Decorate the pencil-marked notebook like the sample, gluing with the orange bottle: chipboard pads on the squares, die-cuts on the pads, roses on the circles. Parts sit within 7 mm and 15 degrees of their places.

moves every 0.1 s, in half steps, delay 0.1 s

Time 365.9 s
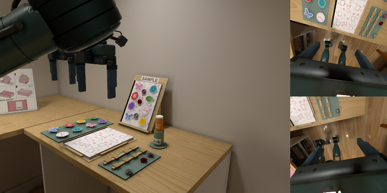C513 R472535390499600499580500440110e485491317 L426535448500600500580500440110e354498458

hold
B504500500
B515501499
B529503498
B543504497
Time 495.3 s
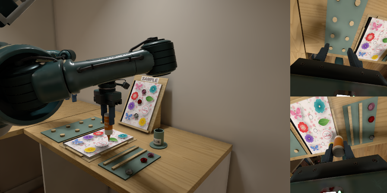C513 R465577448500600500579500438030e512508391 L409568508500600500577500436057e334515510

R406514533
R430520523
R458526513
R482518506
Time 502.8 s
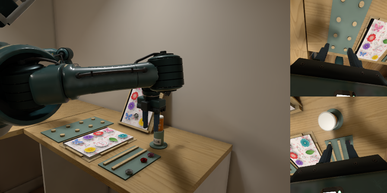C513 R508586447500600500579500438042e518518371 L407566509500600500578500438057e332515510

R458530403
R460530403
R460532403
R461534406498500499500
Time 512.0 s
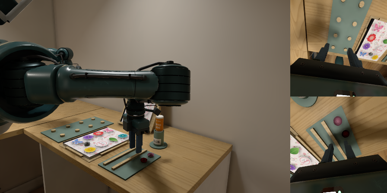C513 R500598430500600500563500422034e518522359 L406566509500600500578500438057e331513510

R518518492501492498500
hold
hold
hold
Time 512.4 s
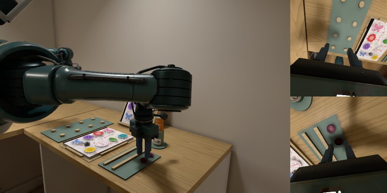C513 R503601428500600501567500426034e518523358 L406566509500600500578500438057e331513510

hold
R502512501
R506522502
R504524502497500501500
R502518501
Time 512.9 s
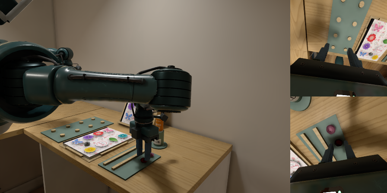C513 R504604429500600501567500426034e518524358 L406566509500600500578500438057e331513510

hold
hold
R500500500
hold
R500500500500500500486
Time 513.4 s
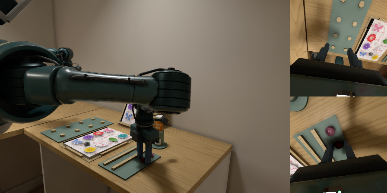C513 R504606429500600500567500426034e518525360 L406566509500600500578500438057e331513510

hold
hold
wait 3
R500498500
R499480502
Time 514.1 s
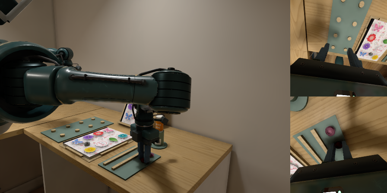C513 R504606429500600499567500426022e518525360 L406566509500600500578500438057e331513510

R493462506500498500500
R470454525500496500500
R448460543500494500500
R433474559500492500500
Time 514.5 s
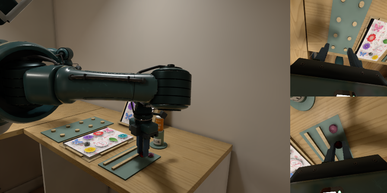C513 R501599431500600500568500427022e518523361 L406566509500600500578500438057e331513510

R426490565500490500500e495494585
R422500568500488500500e489496595
R422500569500488500500e484502597
R422500568500488500500e475506593
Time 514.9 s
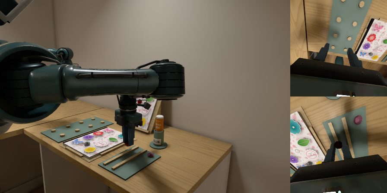C513 R486596444500600500573500432022e517522378 L406566509500600500578500438057e332514510

R422500568502488501500e471506592
R422500568502490501500e463504589
R422500568502490501500e457502588
R424504564500490500500
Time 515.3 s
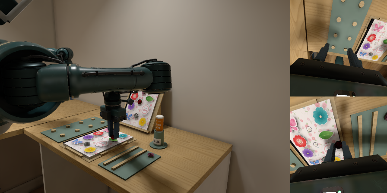C513 R469596459500600500579500438022e511522398 L406566509500600500578500438057e332513510

R430508560500492500500
R450518542500494500500
R473524523502496501500
R492518510502498501500
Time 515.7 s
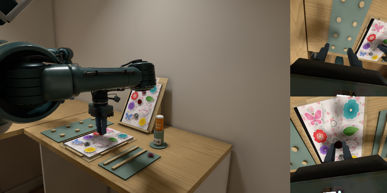C513 R455598471500600499582499443022e501525414 L406566509500600500578500438057e332514510

hold
hold
R500500500
R500502500
R500514500
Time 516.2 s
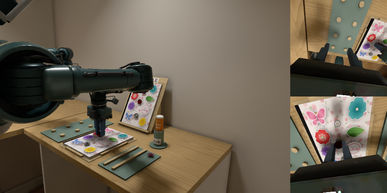C513 R454600472500600500583500444022e500526415 L406566509500600500578500438057e331514510

R500526500
R500520500
hold
hold
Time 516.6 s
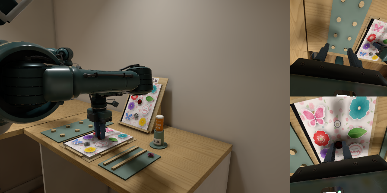C513 R454604472500600500583500444022e499528415 L406566509500600500578500438057e331514510

R502502501500500500512
hold
R502500501
R501496498
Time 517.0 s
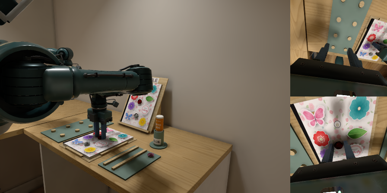C513 R454604472500600500583500444034e499528415 L406566509500600500578500438057e331514510

R507480494
R518464488
R549464470500502500500
R577478454
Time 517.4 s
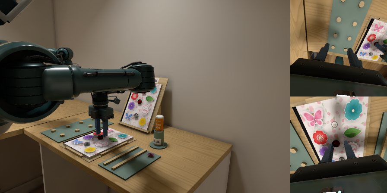C513 R457599470500600500583500444034e501526413 L406566509500600500578500438057e331514510

R596490445500502500500
R597498443500504500500
R598500441
R598500441498504499500
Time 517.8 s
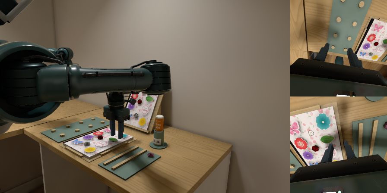C513 R477597458500600501581501441034e512523397 L406566509501600500578500438057e331514510

R598500441e526492416
R597500443500502500500e518492419
R596502445500504500500e514496419
R591508447e508502432
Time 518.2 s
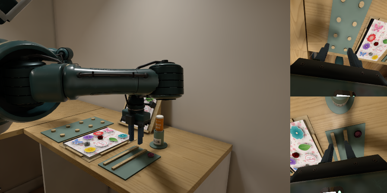C513 R500597445500600500580501439034e518522374 L406566509501600500578500438057e331513510

R566518460e504504454
R540526476
R517520490
hold
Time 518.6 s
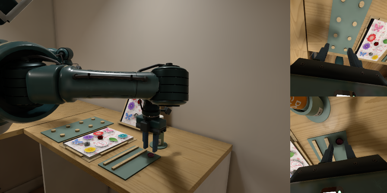C513 R510601439500600500579500439034e518523367 L406566509500600500578500438057e331513510

hold
hold
hold
R499512502500502500500
R499522502
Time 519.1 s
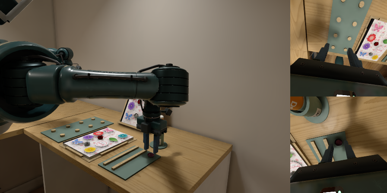C513 R510601439500600500579500439034e518523367 L406566509500600500578500438057e331513510

R500524500
R500516500
R500508500
hold
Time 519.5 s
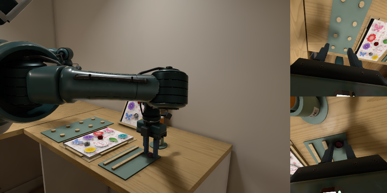C513 R510606439500600500579500438034e518525368 L406566509500600500578500438057e331513510

hold
R501500498500500500486
hold
R500500500
hold
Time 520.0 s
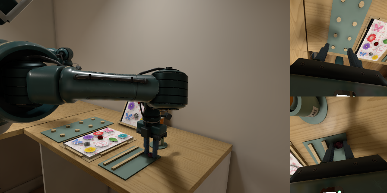C513 R510606439500600500579500438024e518525368 L406566509500600500578500438057e331513510

hold
hold
R500496500
R497478503
R490458509
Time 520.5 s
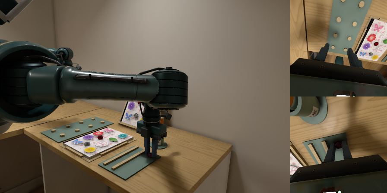C513 R510605439500600500579500438022e518525368 L406566509500600500578500438057e331513510

R466452531
R440460557
R424478575500502500500
R420492579e483496595
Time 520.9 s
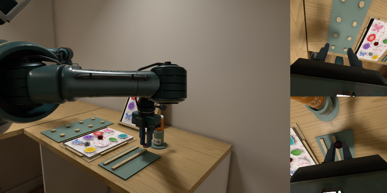C513 R503597445500600500579500438022e518522374 L406566509500600500578500438057e331513510

R416500578500502500500e476500596
R415500580500502500500e467502597
R416502578500502500500e461504594
R418500579502502501500
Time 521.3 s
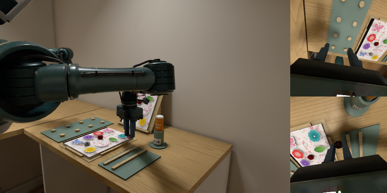C513 R483596464500600499577500437022e510523399 L406566509500600500578500438057e331514510

R419502577502502501500
R424506575500502500500
R443518554500502500500
R467526532
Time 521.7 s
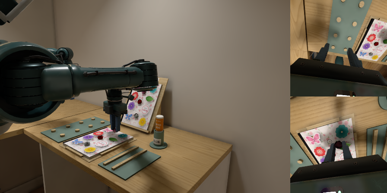C513 R467597480500600499576499436022e499525416 L406566509500600500578500438057e332514510

R488520513
hold
hold
R500500500
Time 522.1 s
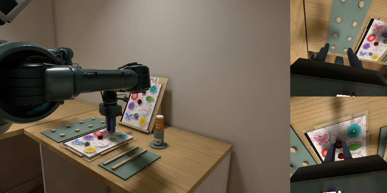C513 R464600482500600500576500435022e498527417 L406566509500600500578500438057e331514510

R500502500
R500514500
R502526501
R502520501
hold
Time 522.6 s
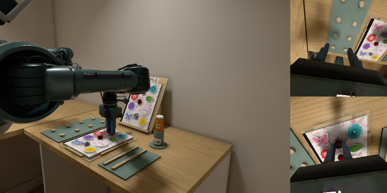C513 R464603482500600500576500435022e497528418 L406566509500600500578500438057e331514510

hold
R500502500500500500512
R500500500
hold
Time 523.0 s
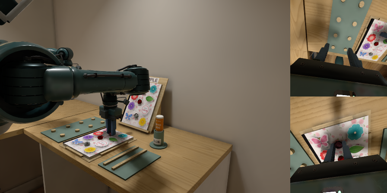C513 R464604482500600500576500435032e497529418 L406566509500600500578500438057e331514510

R500496500
R501480498
R503460493
R514438476
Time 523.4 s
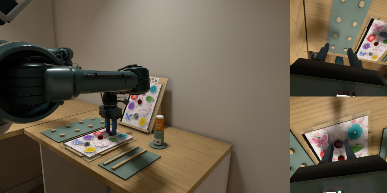C513 R464602482500600500576500435034e497528417 L406566509500600500578500438057e331514510

R529428456
R541432437499498502500
R548442427
R550450421500498500500
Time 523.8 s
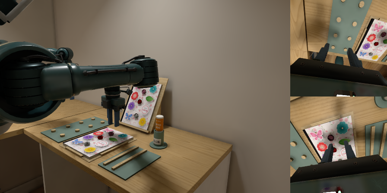C513 R470588474500600500577500436034e505520408 L406566509501600500578500438057e331514510

R551454419e541470411
R553456418498496499500e532470412
R553456418
R550456421
